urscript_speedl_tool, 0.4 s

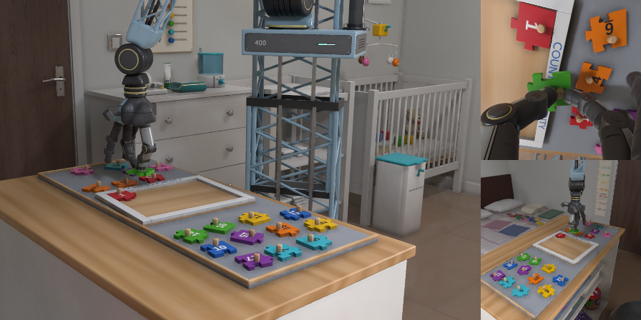R -276 388 1574, 0 100 1, -72 0 69, 6, tips 0 -17 175, 30 95 176, 0 13 178, -30 95 176. Base. Camera 480, 0 24 97, 100 -1 0

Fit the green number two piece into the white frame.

speedl(in_tool([0.058, -0.089, 0.053, 0.01, 0.00, 0.58]), a=5)
rq_move(255)
set_thumb([0.000, 0.000, 0.000])
set_index([0.000, 0.000, 0.000])
set_middle([0.000, 0.000, 0.000])
set_ring([0.000, 0.000, 0.000])
set_base([0.000, 0.000, 0.000])
